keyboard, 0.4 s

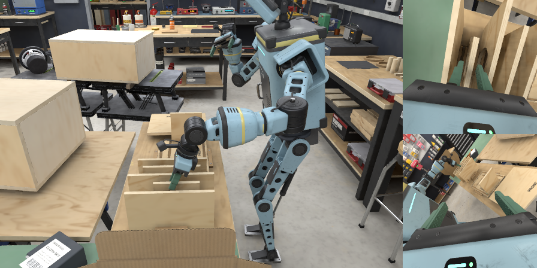R 104 390 1708, -28 38 -88, -78 45 44, 110. L -94 627 836, -37 93 -1, -3 0 100, 30. Base. Camera 1606, 0 47 88, 100 0 0

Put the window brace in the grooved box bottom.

L> f36
